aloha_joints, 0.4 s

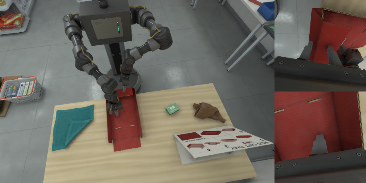R joints 89 -10 -119 41 -59 5 -33, 706 -31 17, 33 0 -95, 0 -100 0, 0. L joints 104 16 -114 111 -52 -15 90, 532 48 91, 34 -26 -91, 94 0 35, 43. Torso joints 682. Base. Camera 1033 97 995, -45 5 -89, 16 99 -2
[1.807, 0.272, -1.994, 1.930, -0.912, -0.265, 1.565, 0.39, 1.554, -0.166, -2.070, 0.708, -1.028, 0.089, -0.582, 0.00, 0.682, 0.000, 0.000, 0.000]

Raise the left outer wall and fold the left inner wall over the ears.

[1.785, 0.260, -2.046, 2.005, -0.877, -0.491, 1.576, 0.40, 1.543, -0.150, -2.065, 0.751, -1.008, 0.046, -0.568, 0.00, 0.681, 0.000, 0.000, 0.000]
